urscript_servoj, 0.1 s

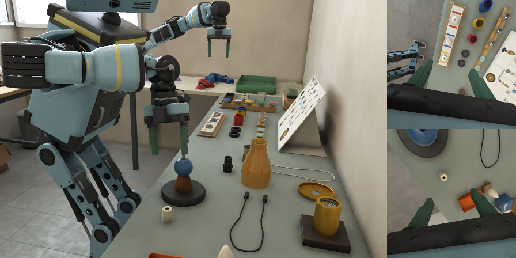R joints 132 68 -110 119 78 -89 -33, 458 -390 200, 17 -24 -96, 97 -11 20, 76. L joints 156 71 -110 102 107 -107 125, 426 431 361, 1 0 -100, 100 8 1, 74. Torso joints 434. Base. Camera 709 -1115 529, -24 91 -33, 97 26 2
servoj([2.3114, 1.1944, -1.9252, 2.0708, 1.3645, -1.5457, -0.5674]) # right
rq_move(79) # right
servoj([2.7271, 1.2452, -1.9240, 1.7855, 1.8728, -1.8589, 2.1901]) # left
rq_move(83) # left
set_torso([0.434])
set_base([0.000, 0.000, 0.0000])

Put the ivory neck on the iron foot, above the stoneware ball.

servoj([2.2157, 1.2432, -1.9174, 1.9278, 1.4504, -1.4386, -0.5475]) # right
servoj([2.7254, 1.2441, -1.9252, 1.7825, 1.8718, -1.8584, 2.1878]) # left
set_base([0.000, 0.000, -0.0001])
